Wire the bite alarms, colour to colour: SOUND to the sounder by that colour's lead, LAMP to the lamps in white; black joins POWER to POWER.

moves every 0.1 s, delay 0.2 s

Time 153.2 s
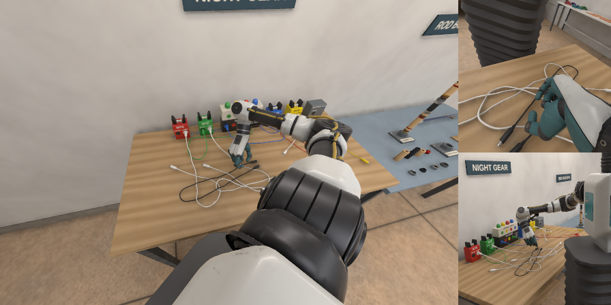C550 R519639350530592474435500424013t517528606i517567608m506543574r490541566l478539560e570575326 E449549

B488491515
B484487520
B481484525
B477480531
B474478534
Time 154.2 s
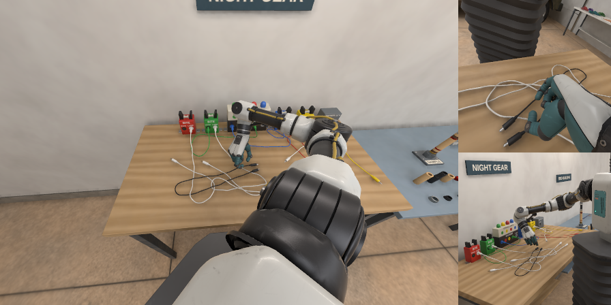C550 R519639350530592474435500424013t517528606i517567608m506543574r490541566l478539560e570575326 E449549

B464469548
B465470547
B465469547
B465470546
B467472543
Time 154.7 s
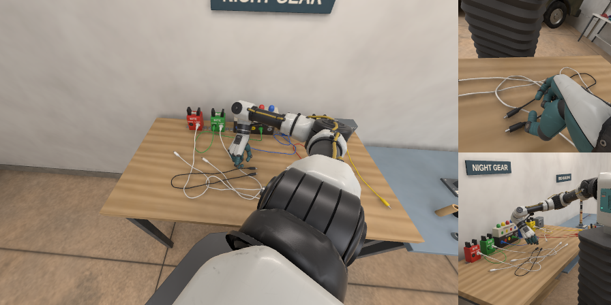C550 R519639350529592474435500424013t517528606i517567608m506543574r490541566l478539560e569575326 E449549

B469474541
B472476538
B474478535
B476480531
B480483526
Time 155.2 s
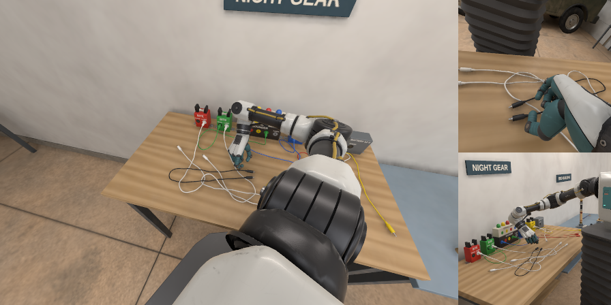C550 R519639350529592474435500424013t517528606i517567608m506543574r490541566l478539560e569575326 E449549

B483486522
B487490517
B491494511
B496497506
hold
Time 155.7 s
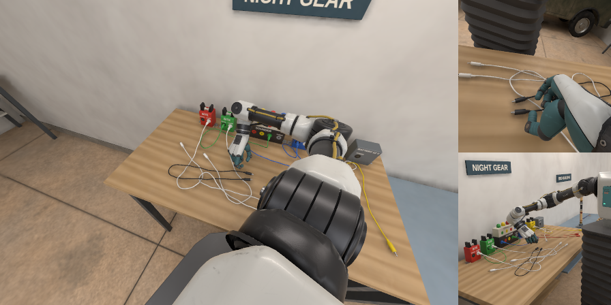C550 R519639349529592474435500424013t517528606i517567608m506543574r490541566l478539560e569575326 E449549

hold
hold
hold
hold
hold
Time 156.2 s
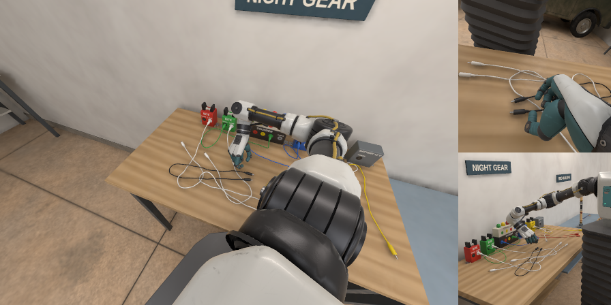C550 R519639350530592474435500424013t517528606i517567608m506543574r490541566l478539560e570575326 E449549

hold
hold
R502503497
R505509494501500501500
R508517492
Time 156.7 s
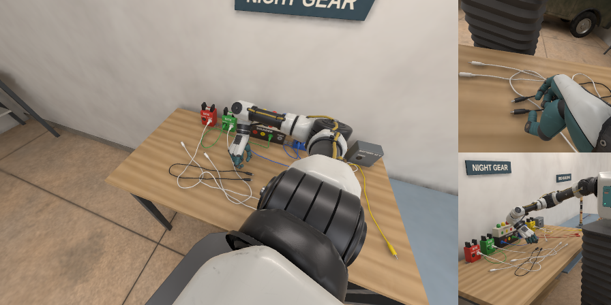C550 R519639350529592474435500424013t517528606i517567608m506543574r490541566l478539560e570575326 E449549

R509522490502499502500
R508525491
R506524492
R504520495
R502514497
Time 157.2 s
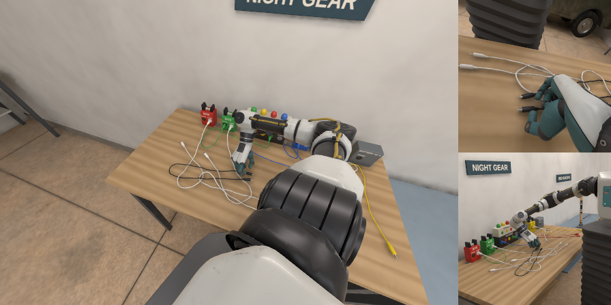C550 R523648346528593476436500424013t517528606i517567608m506543574r490541566l478539560e572575324 E449549

R501507498501500500500
R500503498
Rt500505500i500497501
hold
Ri500497501
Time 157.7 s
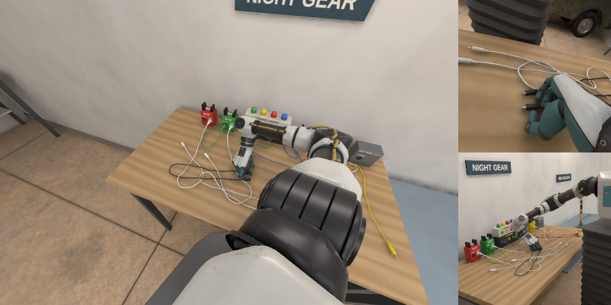C550 R524653346527593476435499424012t517528606i518566607m506543574r490541566l478539560e572580322 E449549

Ri500495500
hold
Rt500498500i500495500
Rt500497500i500495500
Rt500499500i500499500
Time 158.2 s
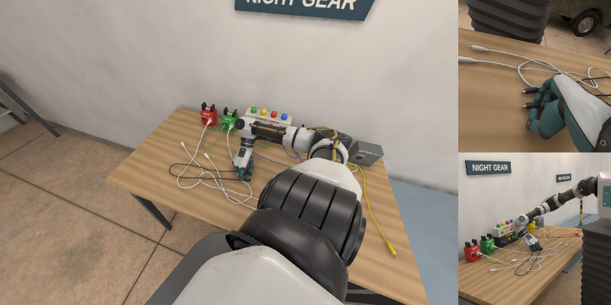C550 R524654346527593477436500424005t517532606i518561608m506543574r490541566l478539560e572581322 E449549

Rt501507498i501495497m500501499r500500498l501500499
Rt501514494i502489493m501500497r500500497l501500497
Rt502517492i503486491
Rt501510495i502491495m500500497r500500497l501500497
Rt500507497i501494498m500500497r500500497
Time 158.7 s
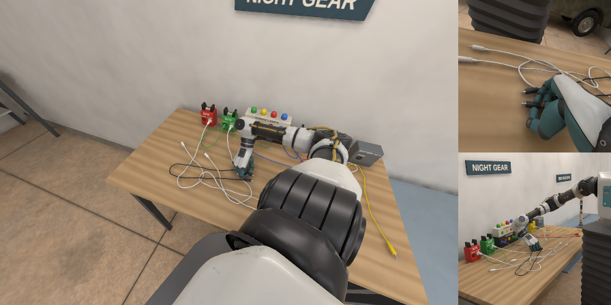C550 R524654346528593477436500424001t518534605i519556606m506543572r490541564l479539558e572581322 E449549

Rt500506498i501495499m500500497r500500497l500500498
Rm500500497r500500497l500500498
Ri501494497m500500497l500500498
Rm500500497r500501497l500501498
hold
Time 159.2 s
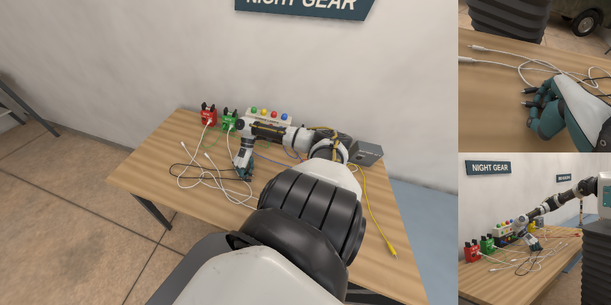C550 R524654346528593477436500424001t518535606i519557607m507543567r490540560l479540554e572581322 E449549

Rm500501498l500501498
Rm500501498r499501498
R499499500
hold
hold
Rm500501499r500501500l500501500
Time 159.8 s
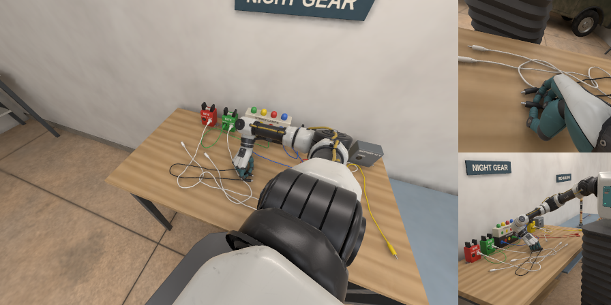C550 R524654346528593477436500423001t518535606i519557607m507544563r490542556l478541551e572581322 E449549

hold
R499499500
R492497506t500505497
R484493513500501500500
R476483521501507499500t500504498i500496498
R474474525503515498500
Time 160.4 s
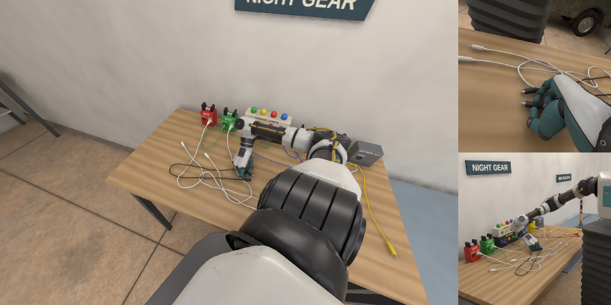C550 R523654347528593477436500424002t518535606i519557607m507545562r490543556l478542551e571582322 E449549

R477472526504524494500
R481476524505531491500
R484484522504534489500
R486488520503535488500i501495498
R487493518502535488500t500503498i501496498
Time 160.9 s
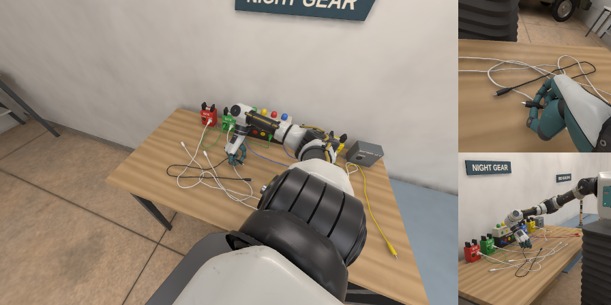C550 R513644358527593473417508445002t518534606i518557607m507545562r490543556l478542551e566583325 E449549

R488495518502535488500
R489498517502534488500t500504498i501495498
R490498517503535488500t500503498i500496498
R491498517503535489500
R492498517503535490500i501496498
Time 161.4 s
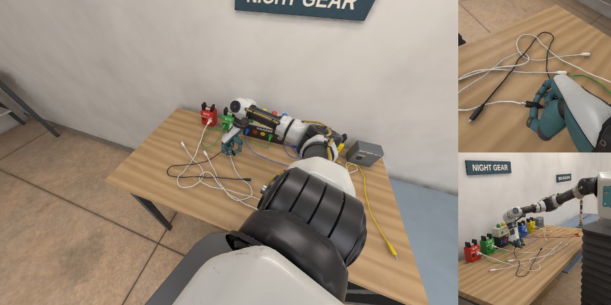C550 R507641367526588461404528498002t518535606i519557607m507545562r490543556l478542551e566581326 E449549

R491498517503535491500
R491498516503535492500
R492498516504536493500
R493498515505536494500
R494498514505536495500
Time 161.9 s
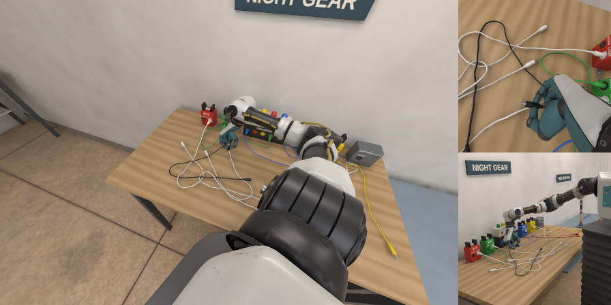C550 R502641375515587452424541551002t518535606i519558608m507545562r490543556l478542551e566582326 E449549

R495497514505536496500
R497498513506537497500
R498498512507537498500t500504498i500495497
R501499510507537499500t500503499i500496498
R503499508507536499500t500504498i501495498
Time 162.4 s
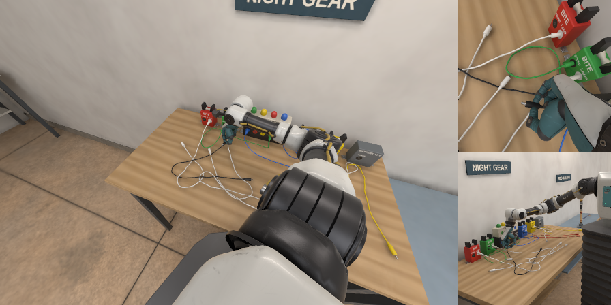C550 R499641383495590456470540586002t518535606i519558608m507545562r490543556l478542551e566584324 E449549

R505500506508536501500t500503498i501496498
R505500504509535502500t500504498i501495498
R506498503510535503500t500503498i501496498
R506496502510535505500
R506493502511532506500
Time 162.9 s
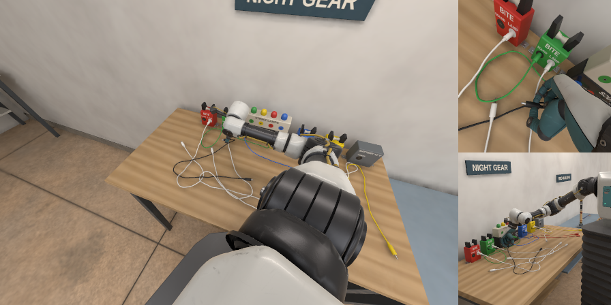C550 R500641388474594478524528593002t518534606i519557608m507545562r490543556l478542551e568588320 E449549

R505492501511527506500
R503493501509520505500
R500494502507514504500
hold
hold
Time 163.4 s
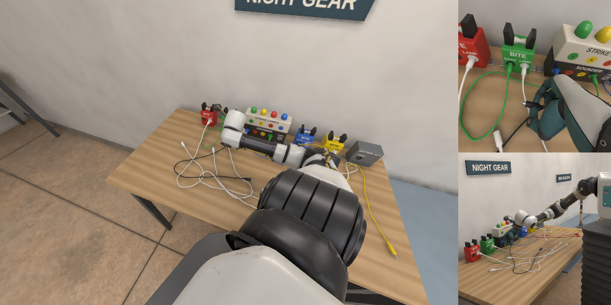C550 R502639390463592509564518575002t518535606i519558608m507545562r490543556l478542551e568594316 E449549

hold
R500499499500500500500
hold
R499498499
hold
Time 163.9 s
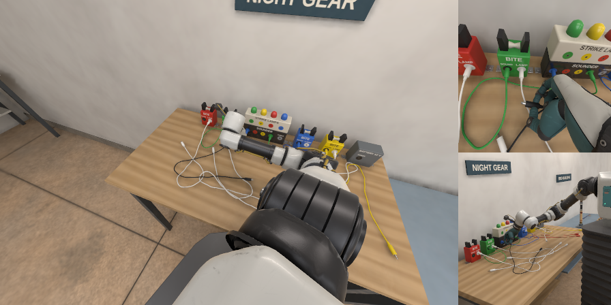C550 R502638391461591515568517571002t518535606i519558608m507545562r490543556l478542551e567596315 E449549

hold
B499501499
B491504493
B478511482
B466517472
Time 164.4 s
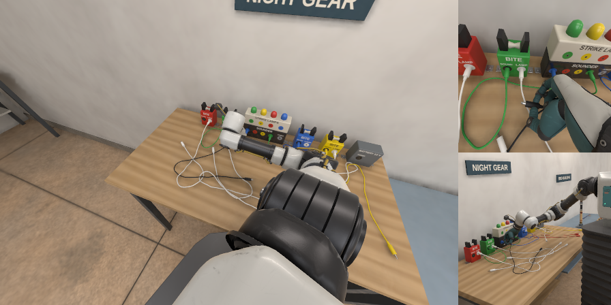C550 R502638391461591515568517571002t518535606i519558608m507545562r490543556l478542551e567596315 E449549

B462519468
B467516473
B480510484
hold
hold
